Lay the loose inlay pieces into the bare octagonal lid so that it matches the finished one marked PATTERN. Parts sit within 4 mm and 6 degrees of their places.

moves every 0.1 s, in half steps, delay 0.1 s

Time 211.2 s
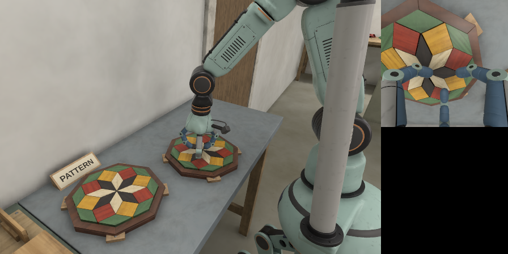C529 R512619421500600502413501451048t500468633i527516633m473516633e570493412

R543406497498500500500t500471513i526515511m474516511
R565400496t500474507
R581404494498500499500m487507501
R581422494t500495499
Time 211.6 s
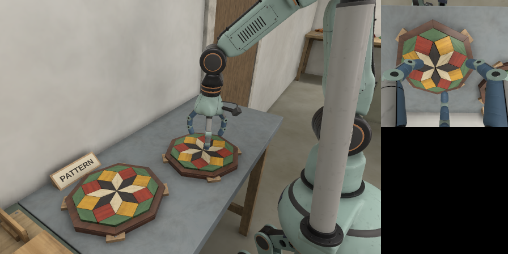C529 R520601421499600501413500451102t500442647i551529647m449530647e590487408

R561448495t500497499
R534474497
R512492499
hold
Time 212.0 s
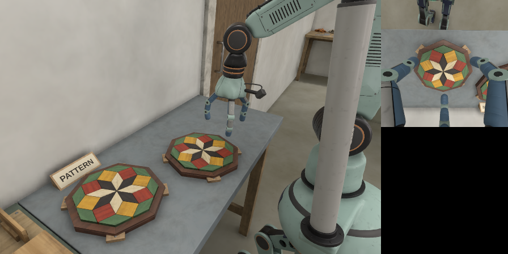C529 R533589419500600500413500451113t500436646i555532647m444532647e608485403

hold
hold
hold
hold
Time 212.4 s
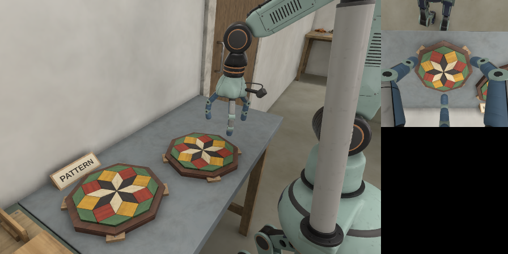C529 R533589419500600500413500451113t500435646i555532647m444532647e608485403

hold
hold
hold
hold
